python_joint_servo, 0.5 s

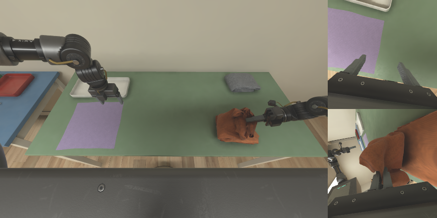R joints 71 76 -105 83 -42 62 -74, 396 -432 156, 0 90 -44, 0 -44 -90, 6. L joints 101 39 -112 114 -71 -1 -17, 488 272 194, 5 0 -100, -1 -100 0, 90. Torso joints 815. Base. Head 0 57. Camera 120 0 697, 54 0 -84, 0 -100 0
right.servo_j([1.231, 1.324, -1.825, 1.453, -0.726, 1.081, -1.283])
right.gripper.move(0.006)
left.servo_j([1.762, 0.682, -1.960, 1.984, -1.247, -0.021, -0.301])
left.gripper.move(0.090)
torso.move(0.815)
base.move(0.000, 0.000, 0.000)
head.move(0.000, 1.000)

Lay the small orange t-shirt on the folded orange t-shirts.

right.servo_j([1.208, 1.224, -1.954, 1.189, -0.736, 1.246, -1.448])
right.gripper.move(0.005)
head.move(-0.003, 0.999)
